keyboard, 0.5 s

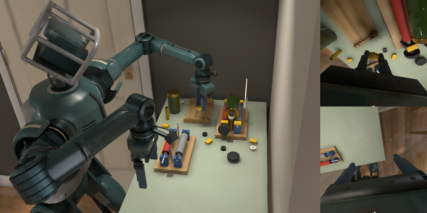R -96 686 762, 0 100 -1, -23 -1 -97, 110. L 101 846 1320, -9 99 -5, 54 0 -84, 29. Base. Camera 957, -5 53 85, 100 9 0

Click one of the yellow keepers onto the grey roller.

L> a57 r27 s77 q32 x29
